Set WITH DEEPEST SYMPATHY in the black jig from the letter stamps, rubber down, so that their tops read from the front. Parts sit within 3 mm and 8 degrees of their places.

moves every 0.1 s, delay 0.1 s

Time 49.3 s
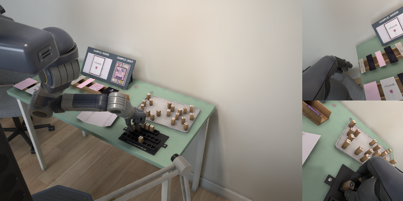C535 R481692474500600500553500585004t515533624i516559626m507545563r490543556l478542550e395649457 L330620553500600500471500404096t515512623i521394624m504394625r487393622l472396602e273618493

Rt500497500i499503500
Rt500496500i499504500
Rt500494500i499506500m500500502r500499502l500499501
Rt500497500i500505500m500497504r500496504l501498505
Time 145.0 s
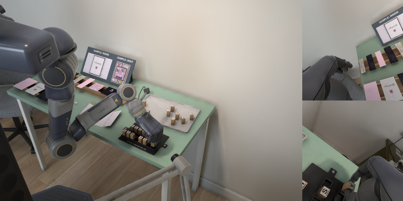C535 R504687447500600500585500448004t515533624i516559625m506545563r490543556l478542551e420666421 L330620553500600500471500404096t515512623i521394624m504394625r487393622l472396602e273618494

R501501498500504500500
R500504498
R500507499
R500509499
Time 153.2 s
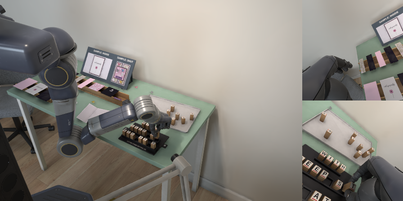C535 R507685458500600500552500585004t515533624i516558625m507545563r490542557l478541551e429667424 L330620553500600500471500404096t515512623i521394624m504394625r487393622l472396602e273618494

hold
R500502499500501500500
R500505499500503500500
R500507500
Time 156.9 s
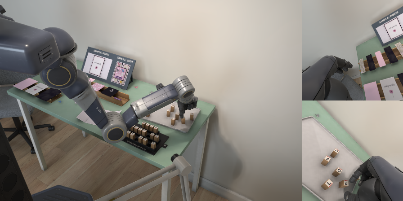C535 R539681488500600499531501595010t515529624i516565626m506543574r490540566l478539559e466658434 L330620553500600500471500404096t515512623i521394624m504394625r487393622l472396602e273618493

R528507525501494499500
R517509515501496499500
R507507506
R502503501
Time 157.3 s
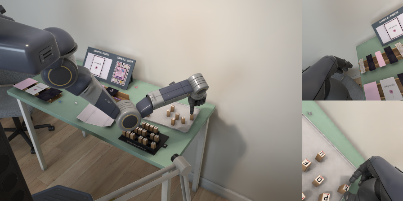C535 R549684498500600500523500597010t515529624i516565626m506543574r490540566l478539559e478649440 L330620553500600500471500404096t515512623i521394624m504394625r487393622l472396602e273618493

hold
hold
hold
R499507500
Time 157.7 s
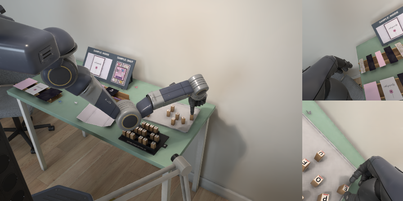C535 R550685498500600500523500597010t515529624i515565626m506543574r490540566l478539559e479649441 L330620553500600500471500404096t515512623i521394624m504394625r487393622l472396602e272618493

R499515500
R499517499
R500514499
R500508499
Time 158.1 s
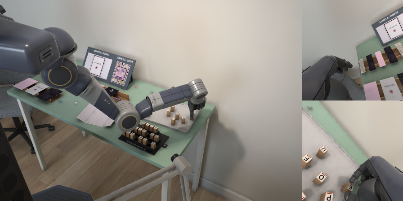C535 R550691498500600500523500597010t515529624i516565626m506543574r490540566l478539559e478650440 L330620553500600500471500404096t515512623i521394624m504394625r487393622l472396602e273618493

hold
hold
Rt500504500i500496500
Ri500495500
Rt500504500i500495500
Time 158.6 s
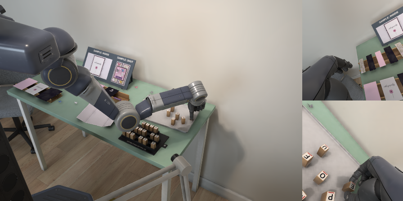C535 R550692498500600500523500597008t515530624i516563626m506543574r490540566l478539559e477650440 L330620553500600500471500404096t515512623i521394624m504394625r487393622l472396602e273618493

Rt500504500i500494500
Rt500501500i500498500
Rt500505499i501494498m500500499r500500499l501500499
Rt501509497i502490496m500500497r500500497l501500497
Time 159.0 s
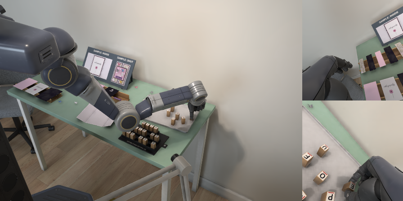C535 R550692498500600500523500597005t515532625i515560626m506543574r490540566l478539559e477650440 L330620553500600500471500404096t515512623i521394624m504394625r487393622l472396602e273618493

Rt501511496i502489496
R499498499t501513496i502489496m500500497r500500497
R499492499500501500500m500500497r500500497l501501498
R498486498500504500500t501512497m500500497l501501498
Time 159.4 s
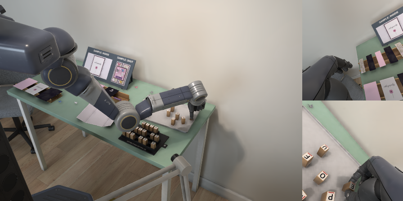C535 R549691498500600500524500597003t515533624i516559625m507544571r490540563l479539556e477650440 L330620553500600500471500404096t515512623i521394624m504394625r487393622l472396602e273618493

R493480495500512500500m500500497r500500497l501501498
R487479492500522500500m500500497r500500497l500500498
R484482490500529500500
R482487489500532500500m500500497r500501497l500500498
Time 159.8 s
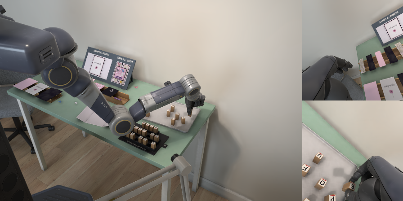C535 R546684495500600500546500589003t515533624i516559625m507544567r490540560l479540554e472654439 L330620553500600500471500404096t515512623i521394624m504394625r487393622l472396602e273618493

R482491489500534500500
R483493489500534500500m500500497l500501498
R483495489500534501500
R482496488500534501500t502512496m500501498r500501499l500501499
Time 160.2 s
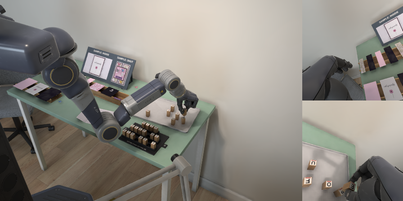C535 R538680490501600500583499555003t515533624i516559625m507544564r490541557l479541552e459661438 L330620553500600500471500404096t515512623i521394624m504394625r487393622l472396602e273618493

R482497488500534500500
R482498489500534500500
R482499489499534501500t502511497r499502499l500501500
R483500488499534501500
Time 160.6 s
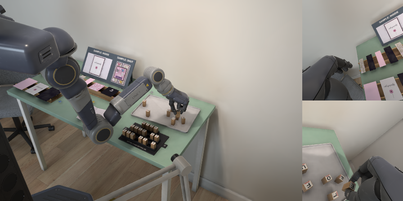C535 R531679485501600500600499507003t515534624i516559625m507545563r490542556l478541551e451663438 L330620553500600500471500404096t515512623i521394624m504394625r487393622l472396602e273618494

R483500488500534500500
R482500489500534500500
R482500489499534501500e506497509
R483500488499533501500
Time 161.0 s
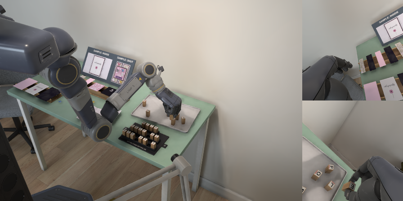C535 R523679480501600500591499457004t516533624i516559625m507545563r489543556l478542551e449663440 L330620553500600500471500404096t515512623i521394624m504394625r487393622l472396602e273618493

R483500488500534501500
R483500489500533501500e501494518
R487499491500527501500e490494526
R490500493500521501500e482493531
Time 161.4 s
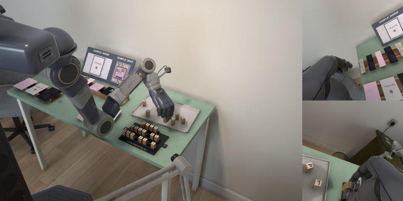C535 R516678475501600500560499420004t516533624i516559625m507545563r489543556l478542551e451662445 L330620553500600500471500404096t515512623i521394624m504394625r487393622l472396602e273618494

R490501494500518501500e480492531
R489500493500519501500e481489532
R487500490500525500500e480484537
R485500489500530500500e481478541
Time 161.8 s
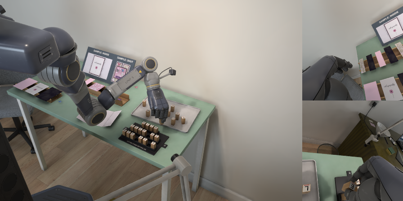C535 R511678472500600500533500406004t516533624i516559625m507545563r489543556l478542551e442658458 L330620553500600500471500404096t515512623i521394624m504394625r487393622l472396602e273618493

R483501488500533501500e485473541
R482501488500534501500e490470538
R482501488499534501500e495469534
R483502488499532501500e500470529
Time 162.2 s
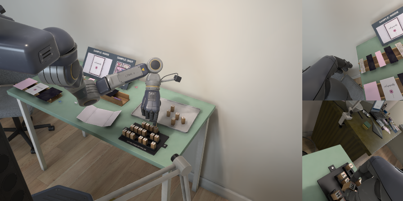C535 R504679468500600500484500401004t516533624i516559625m507545563r489543556l478542551e435648475 L330620553500600500471500404096t515512623i521394624m504394625r487393622l472396602e273618493

R486507489500528500500e502474523
R490511491500522500500e503478517
R494514494500512500500e503484511
R498515498e501490507
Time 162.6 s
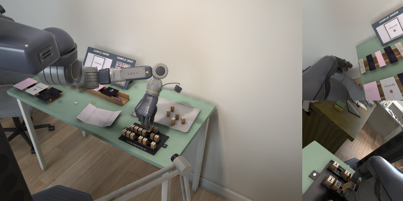C535 R498682464500600500449500414004t516533624i516559625m507545563r489543556l478542551e435636485 L330620553500600500471500404096t515512623i521394624m504394625r487393622l472396602e272618493

R500509499e500495503
hold
hold
hold
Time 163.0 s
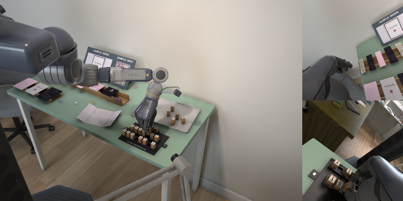C535 R498686463500600500448500415004t516533624i516559625m507545563r489543556l478542551e435633487 L330620553500600500471500404096t515512623i521394624m504394625r487393622l472396602e272618493

R500502500500501500500
R499505500500502500500e502495504
R499507499e502493505
R500507499e502494504
R500508499e502495503
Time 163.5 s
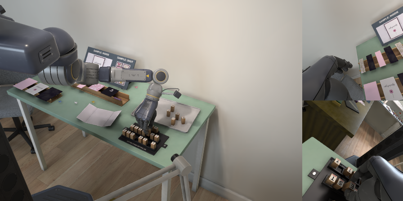C535 R498687464500600500446500416004t516533624i516559625m507545563r489543556l478542551e435632488 L330620553500600500471500404096t515512623i521394624m504394625r487393622l472396602e272618493

R500508499e502496502
R500508499e503496502
R500507499e503496502
Re502497502
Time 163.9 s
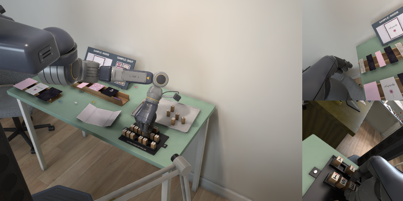C535 R498691464500600500446500416004t516533624i516559625m507545563r489543556l478542551e435630489 L330620553500600500471500404096t515512623i521394624m504394625r487393622l472396602e272618493

hold
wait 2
Rt501506498i501494498
Rt499500500i500499500
Rt500498500i500501500
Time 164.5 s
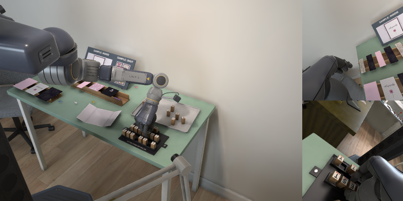C535 R498692464500600500447500416004t516533624i516559625m507545563r489543556l478542551e435629490 L330620553500600500471500404096t515512623i521394624m504394625r487393622l472396602e272618493

Rt500497500i500503500
Rt501497500i500504500
Rt500497500
Rt500498500m500499504r500498504l501498502
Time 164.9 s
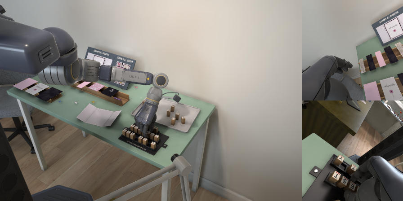C535 R498692464500600500447500416008t515530624i516562625m507545563r489543556l478542551e435629490 L330620553500600500471500404096t515512623i521394624m504394625r487393622l472396602e272618493

Ri499501500m500499506r500499503l500499503
R500496499i499501500m500500506r500498507l501498505
R500490499m500500504l500499503
R501483500r500500504e502489506
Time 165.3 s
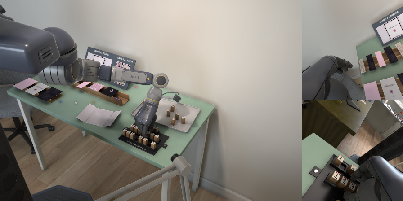C535 R498691463500600500447500416011t516528624i515565626m507544568r490541560l478541554e435629490 L330620553500600500471500404096t515512623i521394624m504394625r487393622l472396602e272618493

R503476502500499500500m499500502r500500502l501499503e503480510
R510476505500496500500m499500502r500500502e506481509
R520484511500491500500m500500502e511489504
R529492517500486500500m500500502r500500502l500500502e516495500
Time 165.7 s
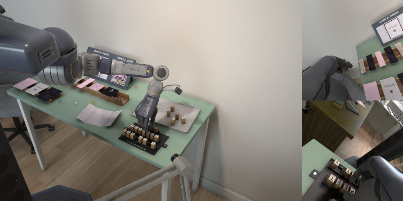C535 R500682465500600500449500414011t515528624i515565626m506544570r490541564l479539558e436623493 L330620553500600500471500404096t515512623i521394624m504394625r487393622l472396602e272618493

R535498521500483500500m500500502e520498498
R538500523500482500500m500500502e523498497
R539500524500482500500m500500502e525497496
R538500524500482500500e526496495
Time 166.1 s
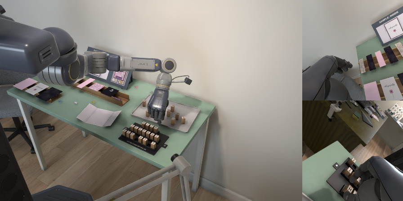C535 R514681474500600500470499404011t515528624i515565626m506544573r490541566l478539560e445621493 L330620553500600500471500404096t515512623i521394624m504394625r487393622l472396602e273618493

R538501523501481499500e527495495
R537503522501482499500e527494493
R535504521501483499500e529496491
R528506517501487500500e525499488
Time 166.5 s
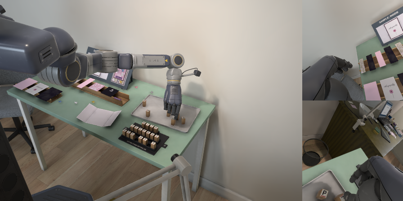C535 R530681485499600499497499400011t515528624i515565626m506543574r490541566l478539560e457619490 L330620553500600500471500404096t515512623i521394624m504394625r487393622l472396602e272618493

R516509510501492500500
R507508504501496499500
R502504500
R500500499500500500500
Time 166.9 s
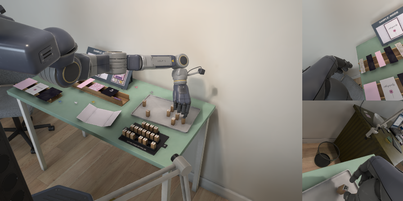C535 R539684490500600500511500401011t515528624i515565626m506543574r490541566l478539560e465619487 L330620553500600500471500404096t515512623i521394624m504394625r487393622l472396602e272618493

hold
hold
hold
R499508499
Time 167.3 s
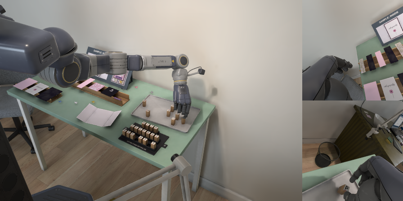C535 R539685490500600500511500401011t515528624i515565626m506543574r490541566l478539560e465619487 L330620553500600500471500404096t515512623i521394624m504394625r487393622l472396602e272618493

R499515499
R499517498
R499514499
R499508499
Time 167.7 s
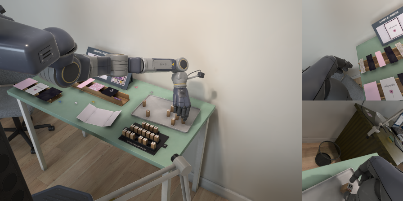C535 R539690490500600500511500401011t515528624i515565626m506543574r490541566l478539560e466621485 L330620553500600500471500404096t515512623i521394624m504394625r487393622l472396602e272618493

R500502499
hold
hold
Rt499504500i500495500
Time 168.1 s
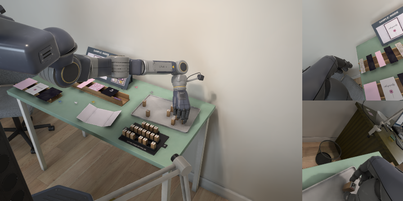C535 R539692490500600500511500401011t515528624i515565626m506543574r490541566l478539560e467622484 L330620553500600500471500404096t515512623i521394624m504394625r487393622l472396602e272618493

Rt499505500i500494500
Ri501494500
Rt500504500i501493500
Rt501502499i501496499
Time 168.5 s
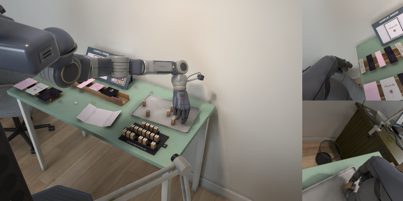C535 R539692490500600500511500401005t515532625i516561626m506544574r490541566l478539560e467621484 L330620553500600500471500404096t515512623i521394624m504394625r487393622l472396602e272618493

Rt501506498i501492497m500500498r500500498l501500499
Rt502511496i502489495m500500497r500500497l501500497
Rt501512496m500500497
R499498499t501512497m500500497r500500497l501500497
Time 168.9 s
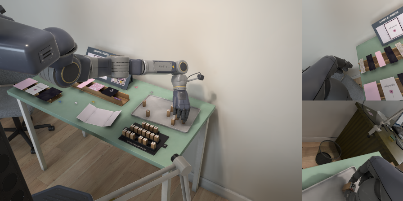C535 R539692490500600500511500401004t515532624i516558625m506544572r490541564l479539558e467621484 L330620553500600500471500404096t515512623i521394624m504394625r487393622l472396602e272618493

R499492498500499500500i501489497m500500497r500500497l501501497
R498485498500497500500m500500497
R492481495500490500500m500500497r500500497l500500498
R486479492500482500500m500500497l500500498e454506517
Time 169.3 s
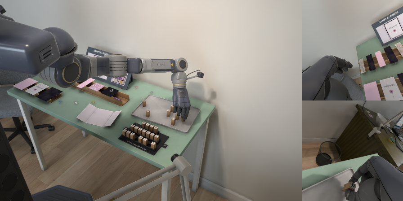C535 R538688490500600500515500401003t515533624i516559626m506544568r490541561l479540555e465621486 L330620553500600500471500404096t515512623i521394624m504394625r487393622l472396602e272618493

R481481489500476500500e445510514
R477486486500471500500i502489496m500500497r500501497l500501498e441515507
R475490484500467500500e440518500
R474492483500466500500e443517494
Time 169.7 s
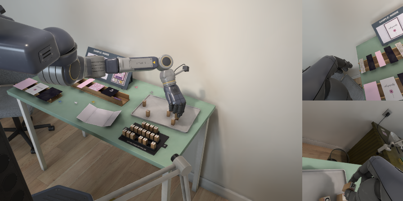C535 R529681485499600500552501414003t515533624i516559626m507544565r490541558l479540552e442626491 L330620553500600500471500404096t515512623i521394624m504394625r487393622l472396602e272618493

R474495482499465500500m500501498r500501498l500501499e448515489
R474497482499465500500
R474498483500465500500
R474499483500465500500
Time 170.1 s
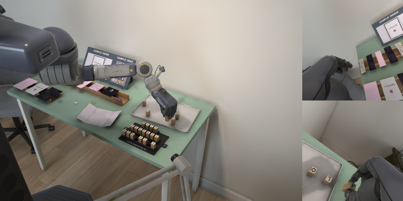C535 R518679478500600500588500452004t515533624i516559626m507545563r490542556l478541551e419632486 L330620553500600500471500404096t515512623i521394624m504394625r487393622l472396602e272618493

R475499483499465500500
R475500483500465500500
R474500483500465501500
R474500484500465501500
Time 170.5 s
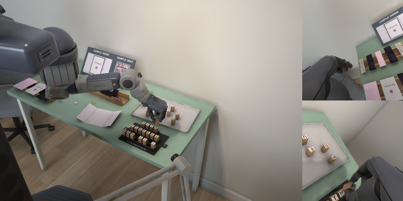C535 R507679471500600500600500503004t515533624i516559626m507545563r490542556l478541551e406641475 L330620553500600500471500404096t515512623i521394624m504394625r487393622l472396602e273618493

R474500485500464501500
R474501485501464501500
R474501485501465501500
R474501485500465501500
